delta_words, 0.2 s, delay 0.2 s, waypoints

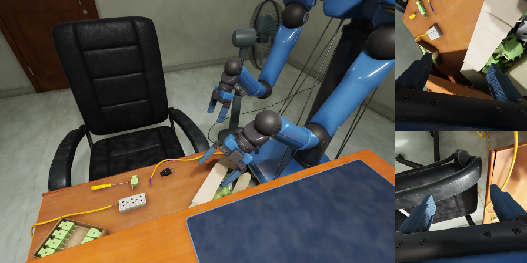R 75 550 770, -32 91 -26, 36 -13 -92, 94. L 46 517 417, -67 71 -20, 72 57 -40, 94. Camera 660, -1 64 76, 100 1 0

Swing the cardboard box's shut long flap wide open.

R right 0 L down 19 near 1
